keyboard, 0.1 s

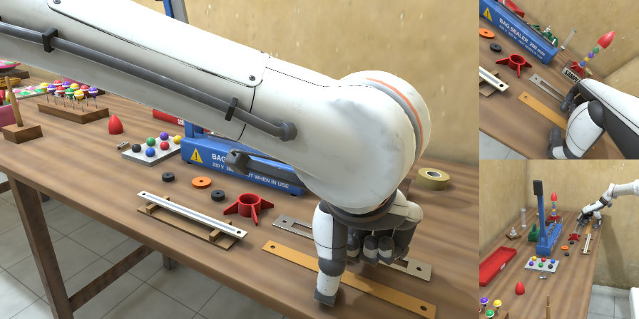R 140 346 357, 0 100 0, 53 0 85, 27, tips 23 32 155, 24 98 156, 9 62 104, -14 58 90, -30 55 82. Base. Camera 344, 0 42 91, 100 0 0

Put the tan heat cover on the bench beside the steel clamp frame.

> x7 thumb 1 8 -2 index 1 -6 -2 little 0 1 0
